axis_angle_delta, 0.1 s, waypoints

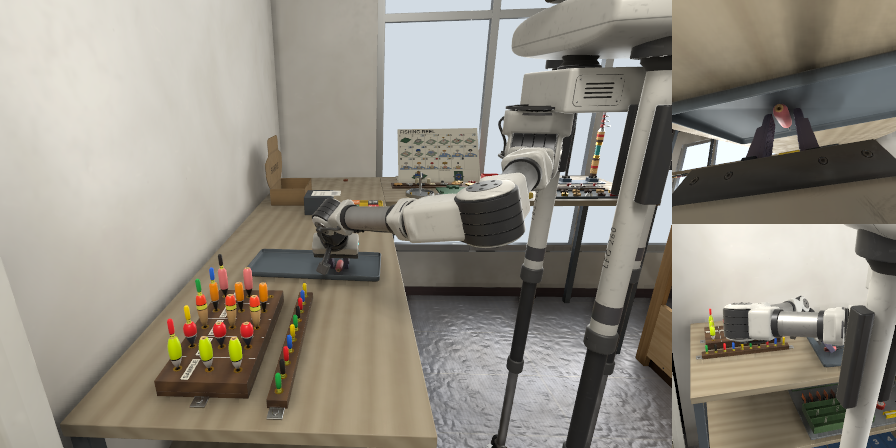R 675 -82 21, -7 -61 -79, 99 -11 0, 28. Base. Camera 657 866 457, 2 -95 -32, -100 -2 -2

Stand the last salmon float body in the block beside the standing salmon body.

rotation: 0.01 -0.67 -0.74 0.8; gripper: 1.3
base: 0.0 0.0 0.0
